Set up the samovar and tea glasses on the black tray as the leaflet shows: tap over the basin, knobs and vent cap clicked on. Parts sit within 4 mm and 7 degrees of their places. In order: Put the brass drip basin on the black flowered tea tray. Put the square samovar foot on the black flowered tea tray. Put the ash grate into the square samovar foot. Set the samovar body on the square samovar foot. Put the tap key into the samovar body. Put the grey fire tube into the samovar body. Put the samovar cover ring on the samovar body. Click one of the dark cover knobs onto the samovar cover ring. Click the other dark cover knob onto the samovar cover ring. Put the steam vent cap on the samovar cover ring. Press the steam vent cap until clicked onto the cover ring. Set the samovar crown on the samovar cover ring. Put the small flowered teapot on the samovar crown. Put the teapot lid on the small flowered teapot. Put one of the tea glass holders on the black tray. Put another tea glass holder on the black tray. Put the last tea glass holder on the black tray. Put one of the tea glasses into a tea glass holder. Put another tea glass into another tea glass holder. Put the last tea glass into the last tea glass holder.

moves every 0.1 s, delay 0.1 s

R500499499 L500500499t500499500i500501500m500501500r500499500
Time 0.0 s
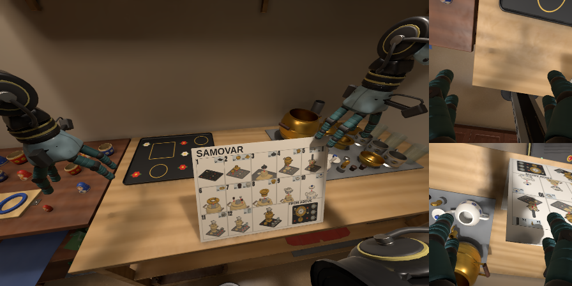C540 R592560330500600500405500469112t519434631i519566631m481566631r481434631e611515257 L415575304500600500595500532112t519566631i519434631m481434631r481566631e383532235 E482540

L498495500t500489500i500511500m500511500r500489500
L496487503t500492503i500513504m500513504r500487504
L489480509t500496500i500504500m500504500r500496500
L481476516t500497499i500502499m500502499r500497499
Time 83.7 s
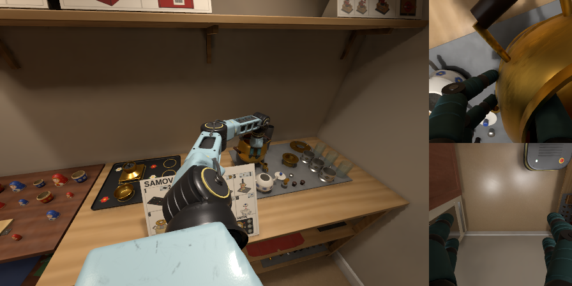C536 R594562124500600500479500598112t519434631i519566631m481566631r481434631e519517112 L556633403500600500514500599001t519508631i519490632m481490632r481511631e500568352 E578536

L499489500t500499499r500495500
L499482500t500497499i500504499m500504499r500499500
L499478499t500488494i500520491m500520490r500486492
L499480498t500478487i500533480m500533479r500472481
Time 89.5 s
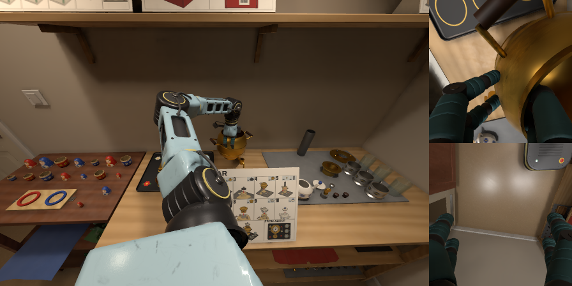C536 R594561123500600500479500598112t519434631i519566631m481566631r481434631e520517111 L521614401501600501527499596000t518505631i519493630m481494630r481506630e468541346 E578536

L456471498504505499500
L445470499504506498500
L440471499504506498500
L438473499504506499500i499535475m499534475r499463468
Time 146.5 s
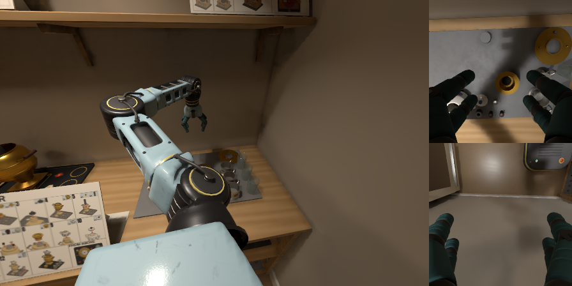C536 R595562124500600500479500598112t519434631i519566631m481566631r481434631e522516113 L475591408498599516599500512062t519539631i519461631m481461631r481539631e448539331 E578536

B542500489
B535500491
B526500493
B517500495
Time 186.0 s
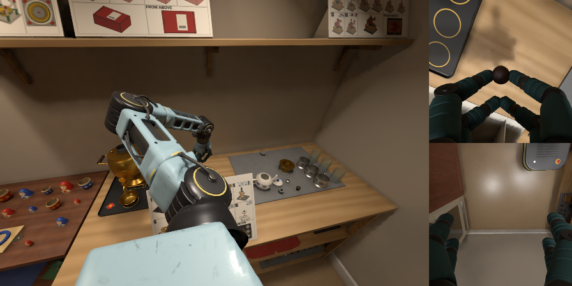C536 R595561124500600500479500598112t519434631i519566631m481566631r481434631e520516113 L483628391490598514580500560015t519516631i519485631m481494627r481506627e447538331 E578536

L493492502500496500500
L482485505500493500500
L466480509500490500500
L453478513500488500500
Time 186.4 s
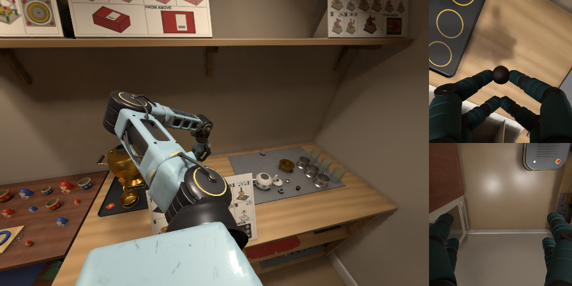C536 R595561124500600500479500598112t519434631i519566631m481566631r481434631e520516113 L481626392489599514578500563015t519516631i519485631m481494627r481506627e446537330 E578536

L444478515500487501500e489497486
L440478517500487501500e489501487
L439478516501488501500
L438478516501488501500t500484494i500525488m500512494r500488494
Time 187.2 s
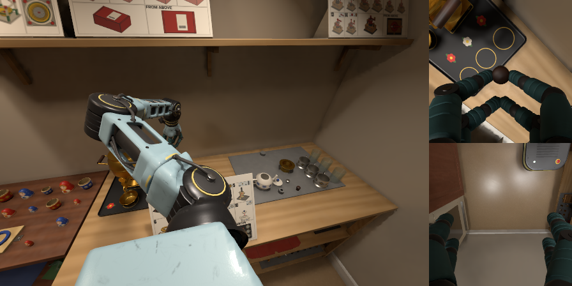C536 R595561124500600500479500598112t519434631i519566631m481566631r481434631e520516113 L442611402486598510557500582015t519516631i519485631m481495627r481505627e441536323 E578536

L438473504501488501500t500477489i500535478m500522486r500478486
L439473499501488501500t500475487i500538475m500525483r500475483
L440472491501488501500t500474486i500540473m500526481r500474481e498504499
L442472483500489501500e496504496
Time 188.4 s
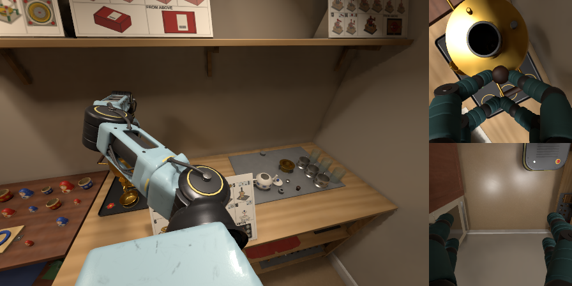C536 R595561124500600500479500598112t519434631i519566631m481566631r481434631e520516113 L398604394483598506531500595015t519515630i519485631m481494627r481505627e438543322 E578536

Lt500477489i500536478m500522486r500478486
Lt500483493i500528485m500514492r500486492
Lt500489496i500521491m500507497r500493497
hold
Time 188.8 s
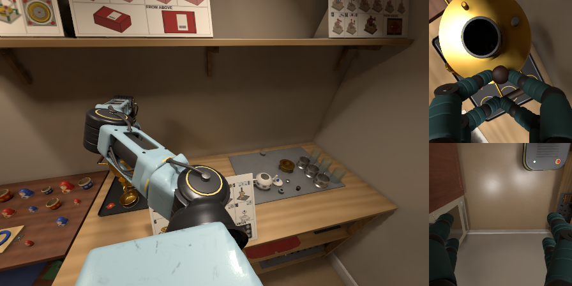C536 R595561124500600500479500598112t519434631i519566631m481566631r481434631e520516113 L398607394482598506531500595014t519515630i519485631m481495627r481505627e437544322 E578536

Li500521490
Lt500488495r500492496
L501499500
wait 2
L502503500500500499500
L502506501499500497500
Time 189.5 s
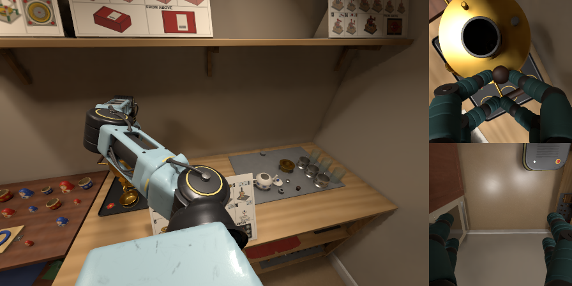C536 R595561124500600500479500598112t519434631i519566631m481566631r481434631e520516113 L398607395482598506531500595015t519516631i519484631m481494627r481506627e437544322 E578536

L502510501
L501512500
L500513499
L500513499
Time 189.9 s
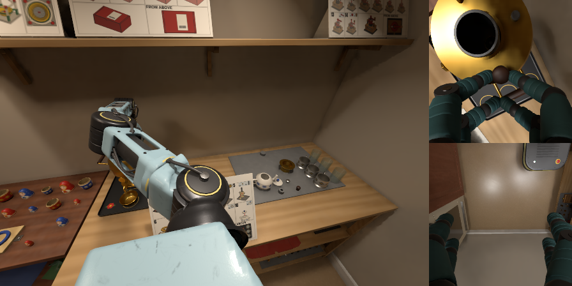C536 R595561124500600500479500598112t519434631i519566631m481566631r481434631e520516113 L398611395485599505531500595015t519516631i519484631m481494627r481506627e438546323 E578536

L501513500
L501512500
L501509500t500486495i500523489m500510495r500490495
Lt500483493i500526487m500514492r500486492
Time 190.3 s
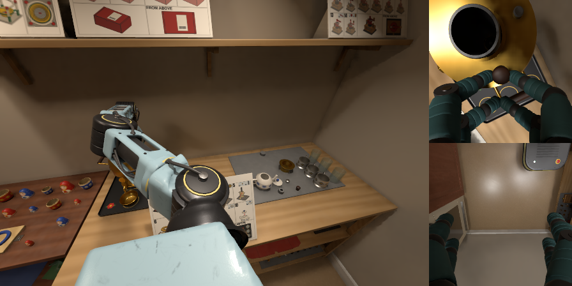C536 R595562124500600500479500598112t519434631i519566631m481566631r481434631e520516113 L398614395484599505531500595015t519516630i519485631m481494627r481506627e438548324 E578536

Lt500480492i500529484m500517490r500483490
Lt500478490i500533481m500520487r500479487
Lt500475488i500536477m500523484r500477484
Lt500473486i500538474m500526481r500474481
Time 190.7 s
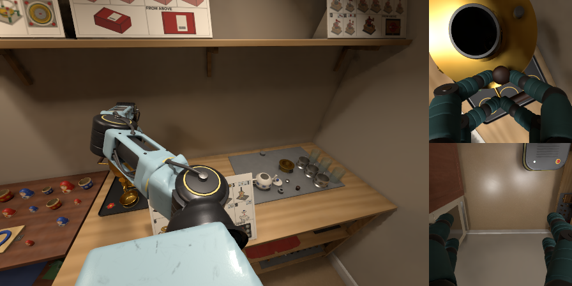C536 R595562124500600500479500598112t519434631i519566631m481566631r481434631e520516114 L398614395484598505531500595014t519516630i519485630m481495627r481505627e437548324 E578536

hold
Lt500474487
L500504501
L500501501
L500498501
L500496501
L501495501
Lt500476488i500536477m500523484r500477484
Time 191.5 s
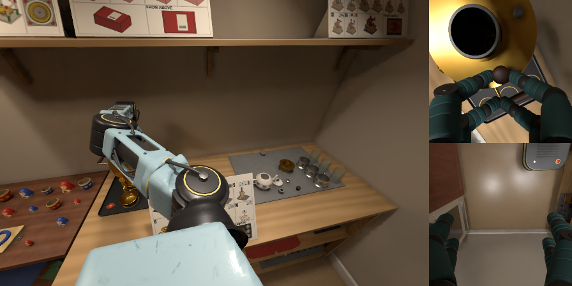C536 R595561124500600500479500598112t519434631i519566631m481566631r481434631e520516113 L398614395484599505531500595014t519516630i519485630m481495627r481505627e438548323 E578536

Lt500481493i500529485m500516491r500484491
Lt500487496i500520491m500507496r500493496
Lt500488496
Lm500507496
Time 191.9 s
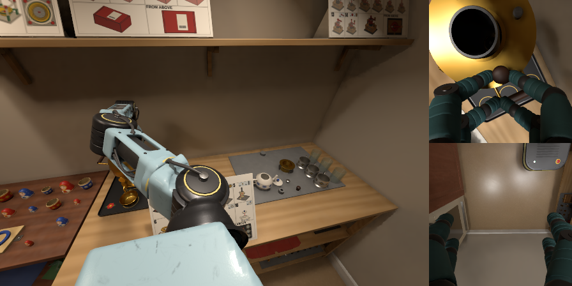C536 R595561124500600500479500598112t519434631i519566631m481566631r481434631e520516113 L398613395485599505531500595015t519516631i519485631m481494627r481505627e438547323 E578536

hold
L501501499
L501503499t500490496i500516493m500506497r500494497
Lt500497499i500505498m500502499r500498499
Lt500501500i500499500m500499500r500501500
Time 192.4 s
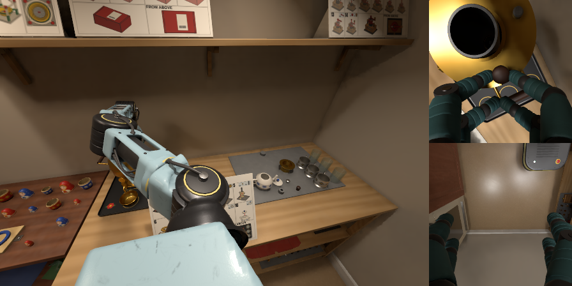C536 R595561124500600500479500598112t519434631i519566631m481566631r481434631e520516113 L398614395485599505531500595015t519516631i519484631m481494627r481506627e438548323 E578536

Lt500503500i500497500m500497500r500503500
Lt500505500i500495500m500495500r500505500
Lt500509500i500491500m500488502r500513502
Lt500507500i500493500m500487503r500514503
Lt500503500m500488503r500513503
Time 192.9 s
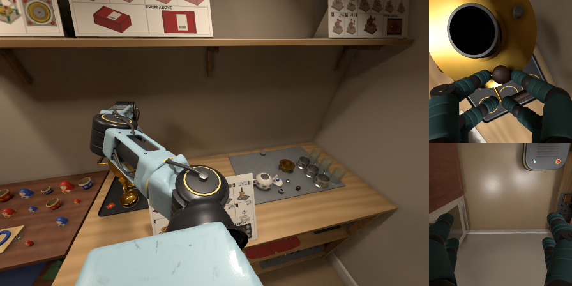C536 R595561124500600500479500598112t519434631i519566631m481566631r481434631e520516113 L398614395485599505531500595023t519520631i519481631m481490627r481509627e438548323 E578536

Li500499500m500492502
Lr500505501
L500498500m500497501
L501487500
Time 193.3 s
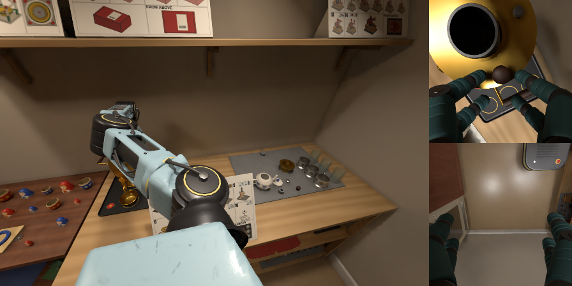C536 R595561124500600500479500598112t519434631i519566631m481566631r481434631e520516113 L398614395485599505531500595034t519525631i519475631m481477631r481523631e438548323 E578536

L505477501500501500500
L520483503500503500500
L537498507500506500500
L551513510500508500500e498495496
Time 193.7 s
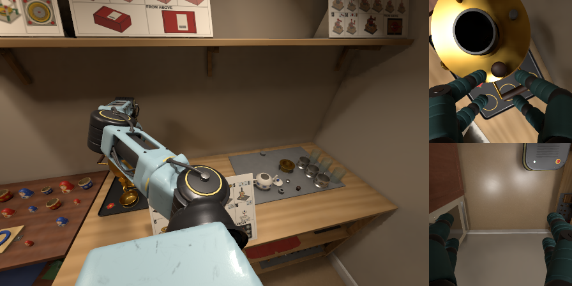C536 R595561124500600500479500598112t519434631i519566631m481566631r481434631e520516113 L400609395485599505532500595033t519525631i519475631m481476631r481524631e438545323 E578536

L558522512500509500500
L560524511500510499500
L561525509500511499500
L563523505500511499500
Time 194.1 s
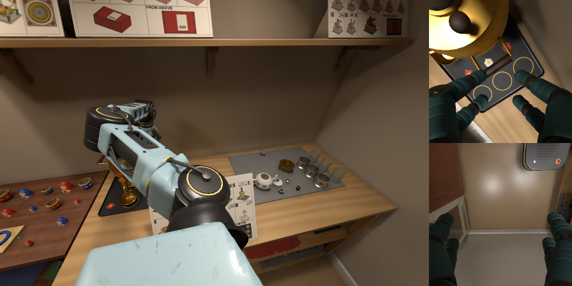C536 R595561124500600500479500598112t519434631i519566631m481566631r481434631e520516113 L418615399485599506542501591033t519525631i519475631m481475631r481524631e438543322 E578536

L564520501500511499500
L564518496500511499500e504498504
L565516493500512499500
L564514490500513499500
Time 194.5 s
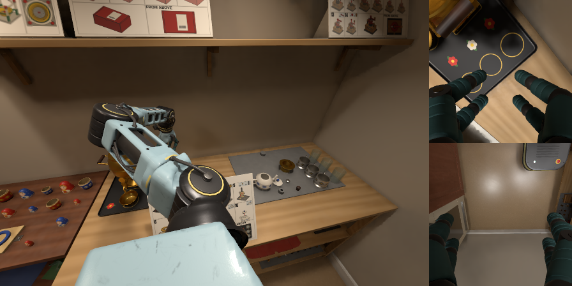C536 R595561124500600500479500598112t519434631i519566631m481566631r481434631e520516113 L440622400486599508553500585033t519525631i519475631m481475631r481524631e440542324 E578536

L564513488500513499500
L564512488500512499500e509500511
L565512488499512499500
L564513488499511499500
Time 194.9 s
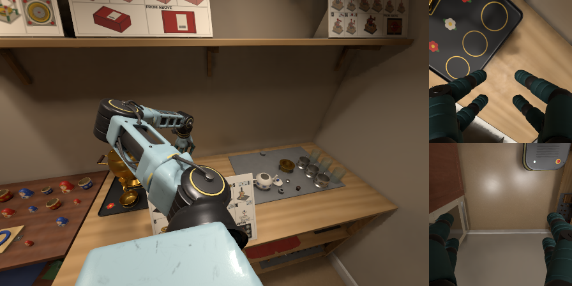C536 R595561124500600500479500598112t519434631i519566631m481566631r481434631e520516113 L462627397488599511565500576033t519525631i519475631m481475631r481524631e442540327 E578536

L564513488500511499500
L564513488500511499500e520507521
L564514488500511500500e522510522
L564514488500511500500e525512523
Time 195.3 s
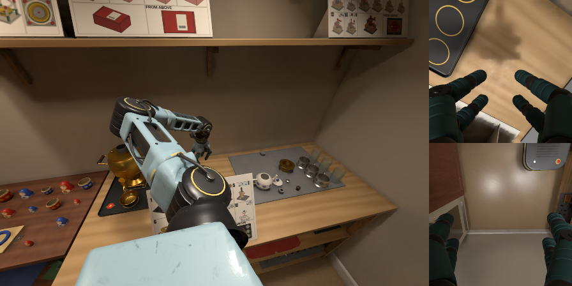C536 R595561124500600500479500598112t519434631i519566631m481566631r481434631e520516113 L484631394489599512575500566033t519525631i519475631m481475631r481524631e448542334 E578536

L564514488500511499500e529514524
L563515489500511499500e531515523
L561516489500511499500e533516522
L553517490500511499500e532516519
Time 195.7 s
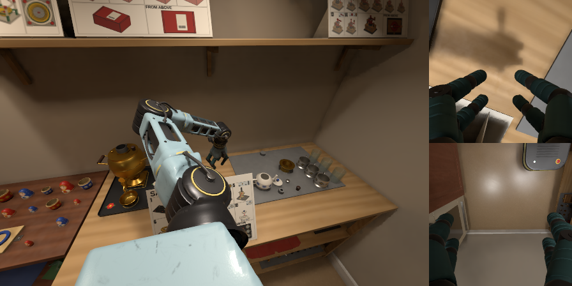C536 R595561124500600500479500598112t519434631i519566631m481566631r481434631e520516113 L503636390491599513582500557033t519525631i519475631m481475631r481524631e457546342 E578536

L543517492500510499500
L527512495
hold
L503501499
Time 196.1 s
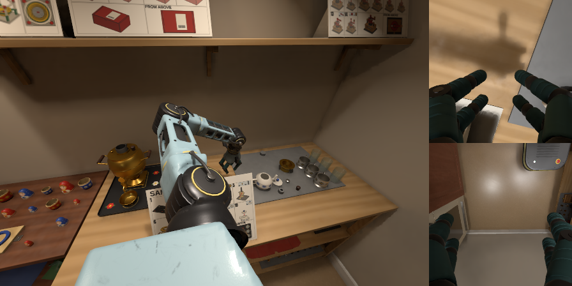C536 R595561124500600500479500598112t519434631i519566631m481566631r481434631e520516113 L522642387493599513589500546033t519525631i519475631m481475631r481524631e467551347 E578536

L500499499500501500500
hold
hold
hold
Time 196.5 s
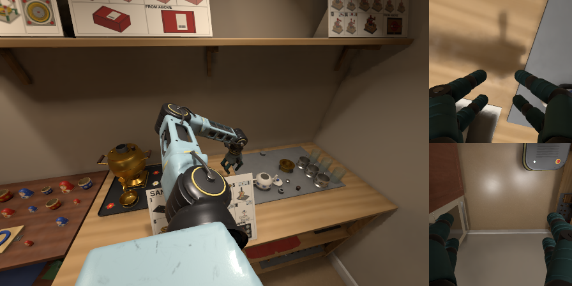C536 R595561124500600500479500598112t519434631i519566631m481566631r481434631e520516113 L523642387493599513589500545033t519525631i519475631m481475631r481524631e468551348 E578536

L499500499
B501500499
B508500494
B520499484
B534499473
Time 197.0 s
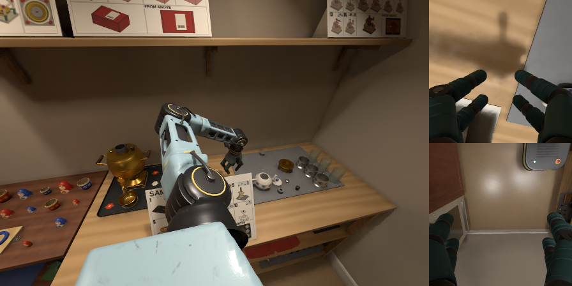C536 R595561124500600500479500598112t519434631i519566631m481566631r481434631e521516113 L523642387493599513589500545033t519525631i519475631m481475631r481524631e469551348 E578536

B544498466
B548497463
B547497463
B540498468
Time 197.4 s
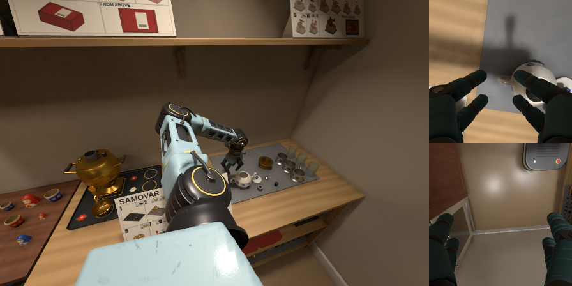C536 R595561124500600500479500598112t519434631i519566631m481566631r481434631e520516112 L523643387493599513589501545033t519525631i519475631m481475631r481524631e468551347 E578536

B529499476
B516500487
hold
hold
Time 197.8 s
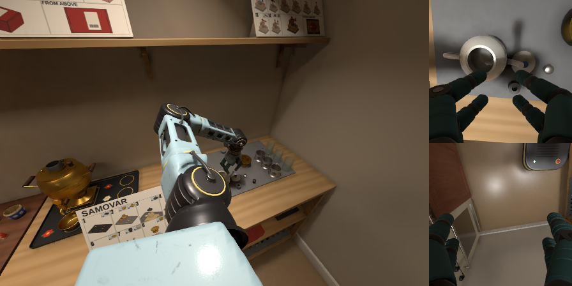C536 R594561124500600500479500598112t519434631i519566631m481566631r481434631e517516113 L521642387492599513589501545033t519525631i519475631m481475631r481524631e465551348 E578536

hold
hold
hold
hold
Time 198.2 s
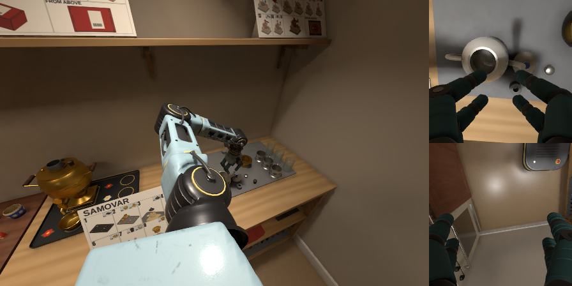C536 R595561124500600500479500598112t519434631i519566631m481566631r481434631e521516113 L523642387493599513589500545033t519525631i519475631m481475631r481524631e469551348 E578536

hold
hold
hold
hold
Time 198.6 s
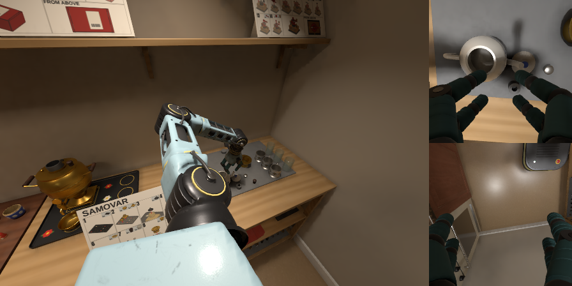C536 R595561124500600500479500598112t519434631i519566631m481566631r481434631e520516113 L523642387493599513589500545033t519525631i519475631m481475631r481524631e468551348 E578536

hold
L509500499500502500500
L520501498500503500500
L535509496500506500500
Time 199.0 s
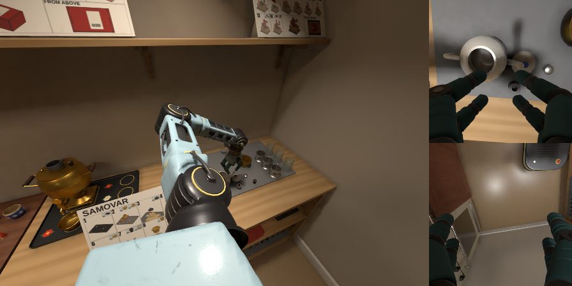C536 R595561124500600500479500598112t519434631i519566631m481566631r481434631e520516113 L523642387493599513590500545033t519525631i519475631m481475631r481524631e468551348 E578536

L546519495500508500500
L555526495500510500500
L560528495500511499500
L561527495501512499500
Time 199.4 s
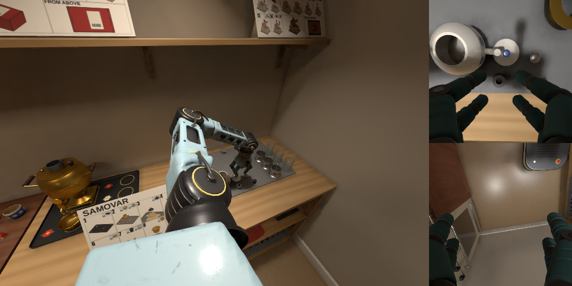C536 R595561124500600500479500598112t519434631i519566631m481566631r481434631e520516113 L538648386494599513593501537033t519525631i519475631m481475631r481524631e480557352 E578536

L558524495501511499500
L547522495501509499500
L534520496501506499500
L519514498501504499500
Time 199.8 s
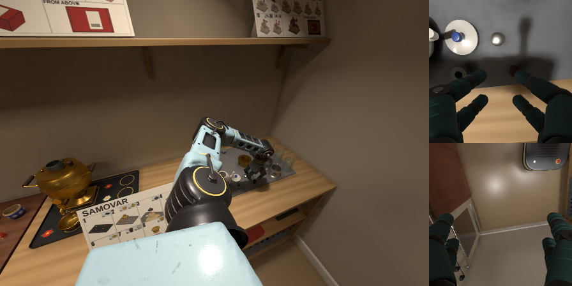C536 R595561124500600500479500598112t519434631i519566631m481566631r481434631e519516113 L557657385495599514597501525033t519525631i519475631m481475631r481524631e497566352 E578536

hold
L502502500
hold
hold
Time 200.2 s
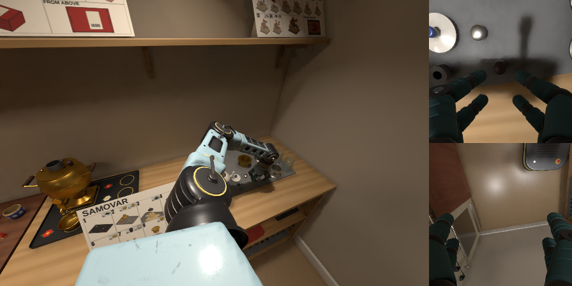C536 R594561124500600500479500598112t519434631i519566631m481566631r481434631e519516113 L562660384496599514598501521033t519525631i519475631m481475631r481524631e502568351 E578536

hold
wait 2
L498499500
hold
hold
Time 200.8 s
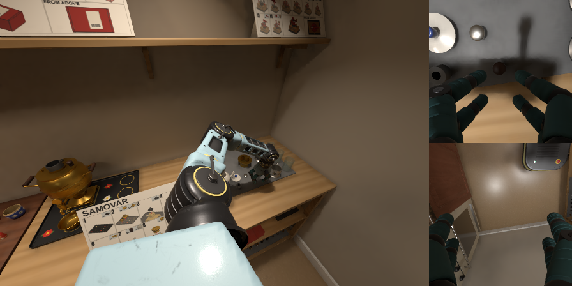C536 R594561124500600500479500598112t519434631i519566631m481566631r481434631e519516113 L562660384497599515598500521033t519525631i519475631m481475631r481524631e502569351 E578536

hold
L498510499
L498521498
L498527498
L499526498
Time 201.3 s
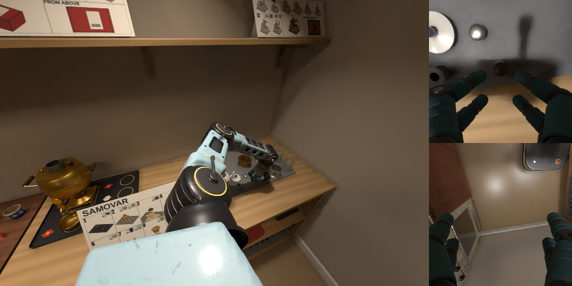C536 R594561124500600500479500598112t519434631i519566631m481566631r481434631e519516113 L562663384497599515598500521033t519525631i519475631m481475631r481524631e503570351 E578536

L499518499
hold
hold
Lt500495500i500506500m500506500r500495500
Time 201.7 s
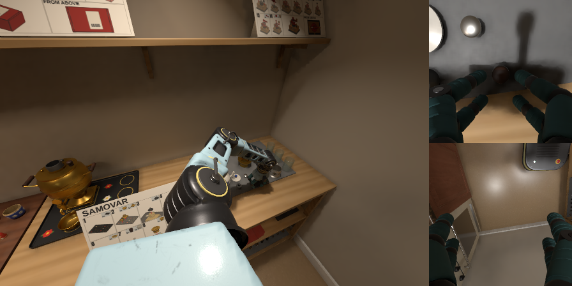C536 R594561124500600500479500598112t519434631i519566631m481566631r481434631e519516113 L562671384496599514598500521033t519525631i519475631m481475631r481524631e506573349 E578536

Lt500489500i500512500m500512500r500489500
Lt500489500i500512500m500512500r500489500
Lt500492500i500508500m500505500
Lt500493497i500512495m500511495r500490496
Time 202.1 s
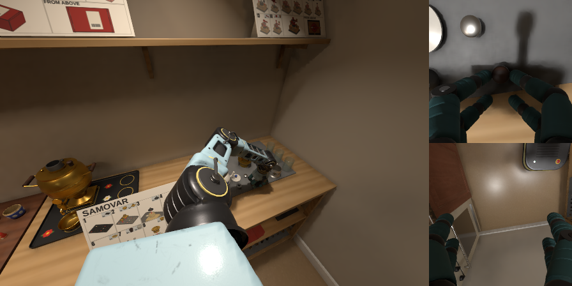C536 R594561124500600500479500598112t519434631i519566631m481566631r481434631e519516113 L562671384497599515598500521018t519517631i519483631m481484631r481517631e506573349 E578536

Lt500484491i500527485m500524486r500477487
Lt500475485i500539473m500535476r500467477
Lm500528480r500473480
L499498500t499474486i500538474m500527481r500474481
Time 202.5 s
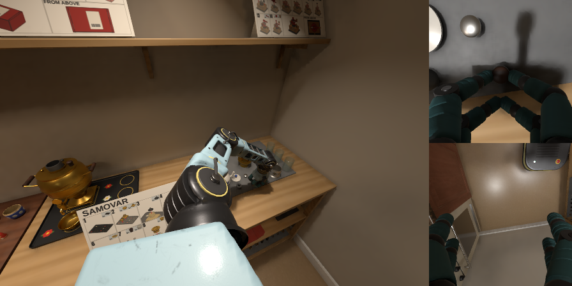C536 R594561124500600500479500598112t519434631i519566631m481566631r481434631e519516113 L562671384497599515598500521015t519516630i519485631m481495627r481506627e506573349 E578536

L499491499t499475487r500474482
L499483499
L499477500
L499476500
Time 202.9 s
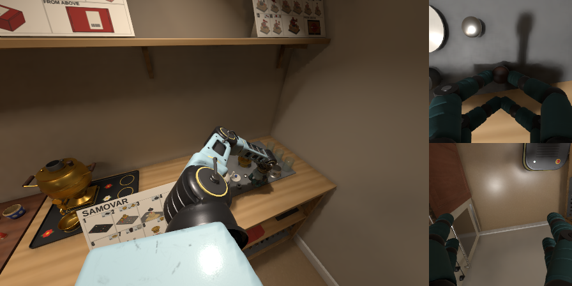C536 R594561124500600500479500598112t519434631i519566631m481566631r481434631e519516113 L562669384497599515598500521014t518515629i519485631m481496626r481506626e505572350 E578536

L499482500
hold
hold
hold
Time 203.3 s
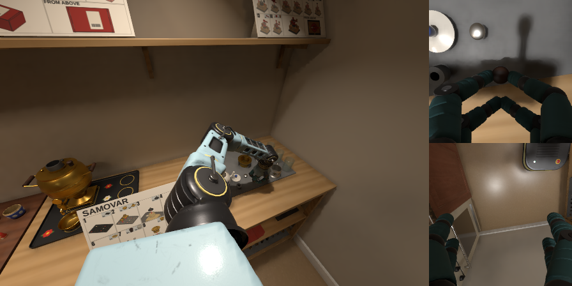C536 R594561124500600500479500598112t519434631i519566631m481566631r481434631e519516113 L562662384497599515598500521014t518515629i519485631m481496626r481506626e502569351 E578536

hold
hold
L494490501500501500500
L488481502500503500500
L477472505500506500500
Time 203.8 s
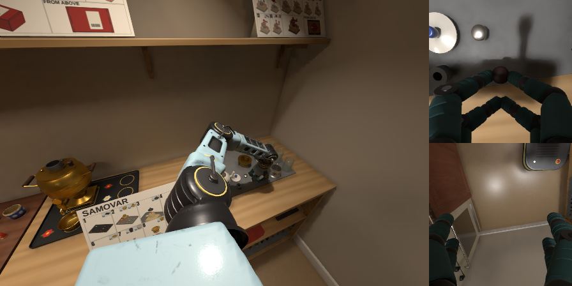C536 R594561124500600500479500598112t519434631i519566631m481566631r481434631e519516113 L561660384497599515598500521014t518515629i519485631m481496626r481506626e501569351 E578536

L466467507500509500500
L457464509500511500500
L452463511500512500500
L450463512500513500500t501475487i499539473
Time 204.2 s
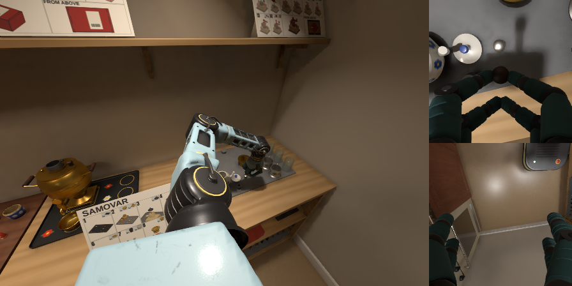C536 R594561124500600500479500598112t519434631i519566631m481566631r481434631e519516113 L550649387499599516599500510014t518515629i519485631m481496626r481506626e489562353 E578536

L449464512500513500500e449476490
L448465512500513501500e451480486
L447466511500512501500
L446467512500512501500
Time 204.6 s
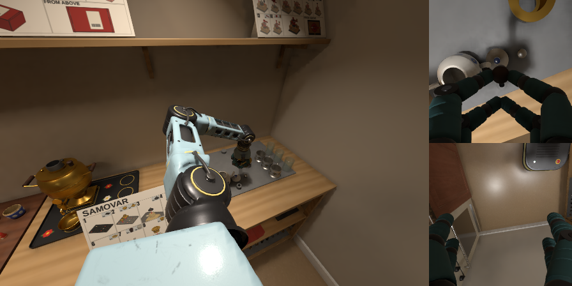C536 R595561124500600500479500598112t519434631i519566631m481566631r481434631e520516113 L533637391501599517600500495014t519515629i519485631m481496626r481506626e472553350 E578536

L446468512500513500500
L446468513500513500500
L447471512500513500500
L453479511500512500500e472492479
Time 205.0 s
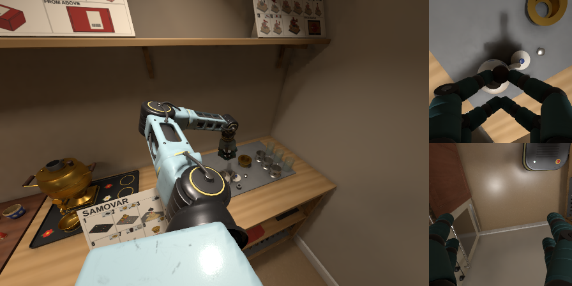C536 R595561124500600500479500598112t519434631i519566631m481566631r481434631e520516113 L515626395504599517598500480014t519515629i519485631m481496626r481506626e458547343 E578536

L462487508500510500500e479497484
L476494505500507500500
hold
hold
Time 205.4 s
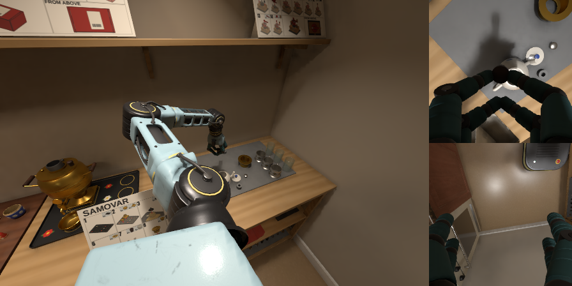C536 R595561124500600500479500598112t519434631i519566631m481566631r481434631e520516113 L504622398506598516595499469014t519515629i519485631m481496626r481506626e450545336 E578536

hold
hold
hold
B498500501
